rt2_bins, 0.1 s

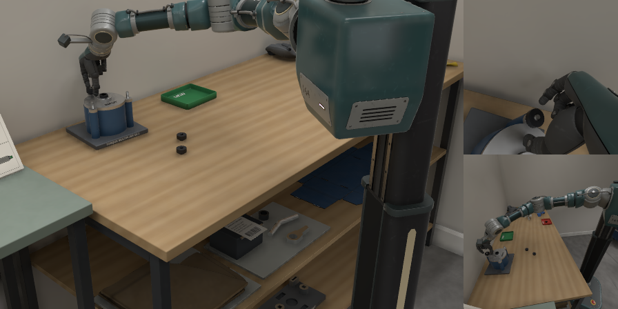R 472 -704 118, 0 0 -100, 28 -96 0, 32, tips 16 15 124, 15 80 125, 6 44 69, -10 40 61, -22 39 55. Base. Camera 515 959 731, -23 -86 -45, -97 26 1

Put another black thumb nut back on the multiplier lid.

0 128 128 128 128 128 128 175 128 129 128 128 128 128 128 128 129 128 128 128 128 128 129 128 128 128
